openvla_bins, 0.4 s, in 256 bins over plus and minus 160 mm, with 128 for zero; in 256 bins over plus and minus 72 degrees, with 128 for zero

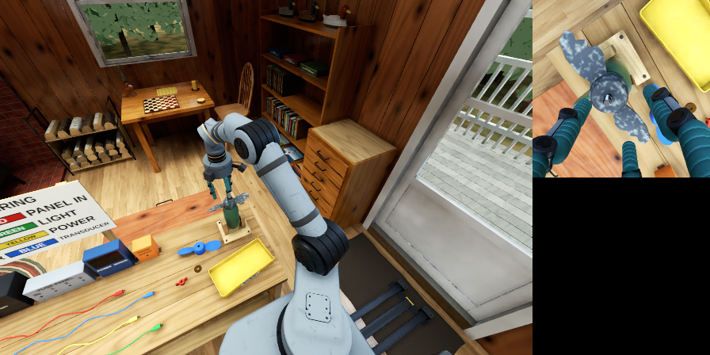R -173 74 872, 0 73 68, 60 55 -58, 66. Camera 927, 0 -73 -69

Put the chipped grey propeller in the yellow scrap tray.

134 149 160 128 128 129 131
